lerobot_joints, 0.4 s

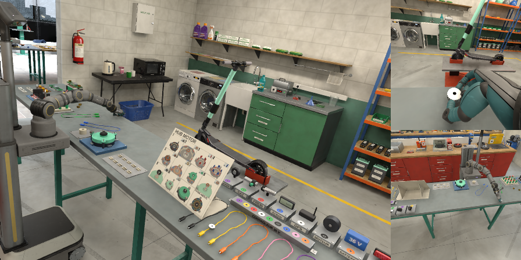R joints -29 77 -21 40 17 15 58, 729 266 4, 27 55 -79, 89 -45 0, 15, tips 14 19 91, 14 57 91, 6 36 62. Torso joints 552. Base. Camera -474 -1664 773, 71 62 -34, 69 -71 15
{"j1.pos": -28.6, "j2.pos": 76.7, "j3.pos": -20.6, "j4.pos": 40.0, "j5.pos": 17.3, "j6.pos": 15.2, "j7.pos": 58.1, "grip.pos": 18, "thumb_x.pos": 13.9, "thumb_y.pos": 19.2, "thumb_z.pos": 90.6, "index_x.pos": 14.3, "index_y.pos": 57.1, "index_z.pos": 91.5, "middle_x.pos": 5.6, "middle_y.pos": 36.3, "middle_z.pos": 62.0, "t1.pos": 552.1, "forward.pos": 0.0, "left.pos": 0.0, "turn_left.pos": 0.0}

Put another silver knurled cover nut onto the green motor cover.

{"j1.pos": -28.6, "j2.pos": 76.7, "j3.pos": -20.6, "j4.pos": 39.9, "j5.pos": 17.3, "j6.pos": 15.3, "j7.pos": 58.0, "grip.pos": 11, "thumb_x.pos": 13.8, "thumb_y.pos": 23.3, "thumb_z.pos": 89.0, "index_x.pos": 15.4, "index_y.pos": 51.2, "index_z.pos": 90.0, "middle_x.pos": 5.6, "middle_y.pos": 36.2, "middle_z.pos": 60.0, "t1.pos": 552.1, "forward.pos": -0.1, "left.pos": -0.1, "turn_left.pos": 0.0}
